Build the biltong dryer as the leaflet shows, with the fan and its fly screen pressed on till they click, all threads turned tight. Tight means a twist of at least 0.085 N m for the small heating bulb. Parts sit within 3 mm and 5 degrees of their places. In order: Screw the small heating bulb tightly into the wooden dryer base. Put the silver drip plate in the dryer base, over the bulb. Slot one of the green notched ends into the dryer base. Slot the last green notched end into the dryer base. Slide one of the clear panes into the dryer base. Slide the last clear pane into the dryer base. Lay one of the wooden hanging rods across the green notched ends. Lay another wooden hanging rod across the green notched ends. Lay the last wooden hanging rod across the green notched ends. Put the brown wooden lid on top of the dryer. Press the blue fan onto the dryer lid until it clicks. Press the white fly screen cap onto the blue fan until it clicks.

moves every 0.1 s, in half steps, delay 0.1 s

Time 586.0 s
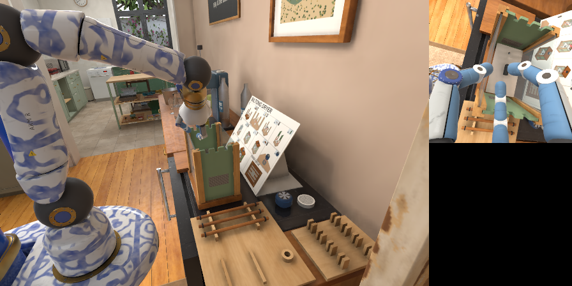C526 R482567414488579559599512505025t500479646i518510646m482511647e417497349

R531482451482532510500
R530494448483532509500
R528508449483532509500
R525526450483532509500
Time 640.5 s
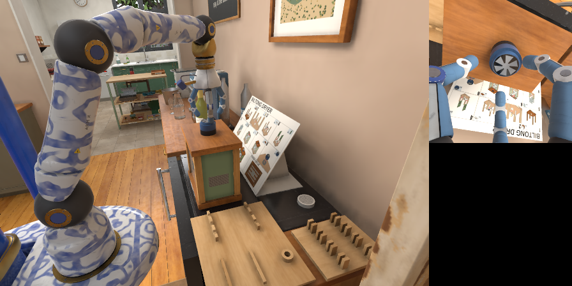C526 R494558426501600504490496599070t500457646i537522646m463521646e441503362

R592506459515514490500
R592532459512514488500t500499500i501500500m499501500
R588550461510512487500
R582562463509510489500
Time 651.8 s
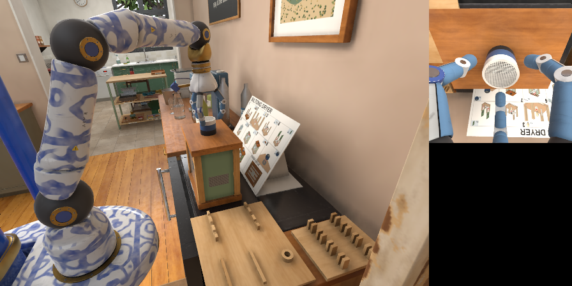C526 R490562428503600500525500597075t500455647i539523647m461523647e437502365

R495470469516500484500t500482500i516509500m484509500
R493472456522500478500t500482500i516509500m484509500
R489474452526498476500t500482500i516509500m484509500
R487478451527498474500t500487500i513508499m487508499
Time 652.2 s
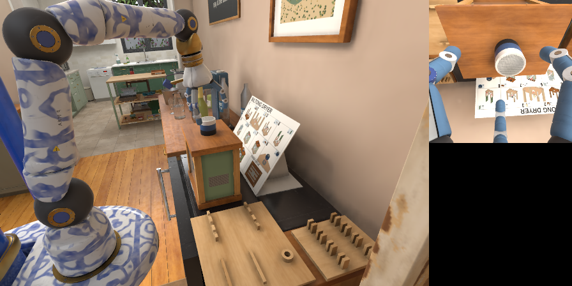C526 R490554421516598513524483596124t500429647i560535647m440535647e425498357

R487482448525500473500t500491499
R484488444524500475500t500497500i503502500
R484492444526500476500t500499500
R486492445526500476500e404522462
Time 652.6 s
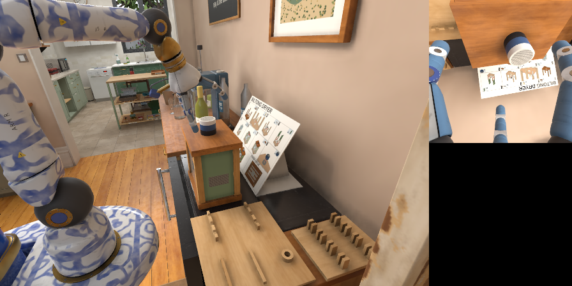C526 R487550410534588532518460590142t500418647i571541646m429541646e401497347

R488492446527500474500
R488494449524500475500
R488494453522500478500
R492494463517500482500
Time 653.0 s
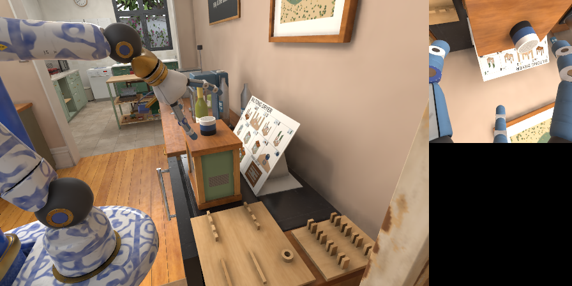C526 R485548399549572549508440580142t500418647i571541647m429541646e382503337

R495498474512500488500
R498500487506500494500
hold
hold
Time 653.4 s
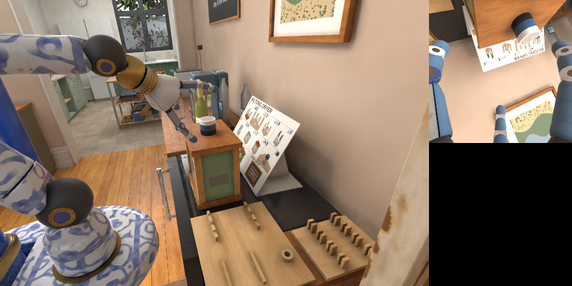C526 R484547395554564555503433575142t500418647i571541647m429541646e375507330

hold
hold
hold
hold
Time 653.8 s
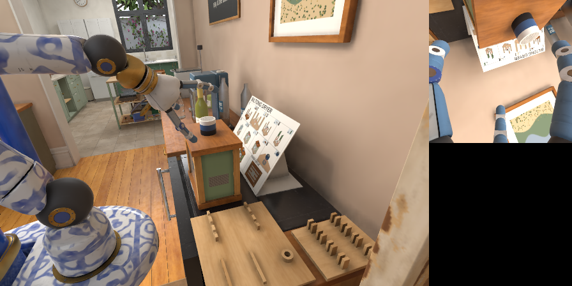C526 R484547395554564554503434575142t500418647i571541647m429541646e375507330

hold
hold
hold
hold
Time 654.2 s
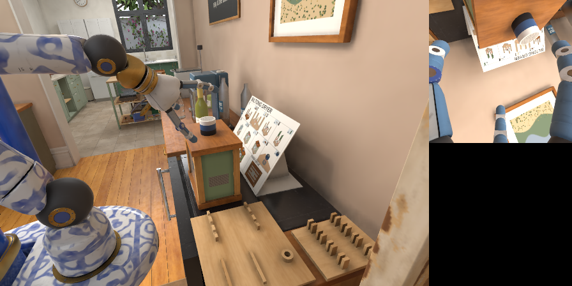C526 R484547395554564554503434575142t500418647i571541647m429541646e375507330

done
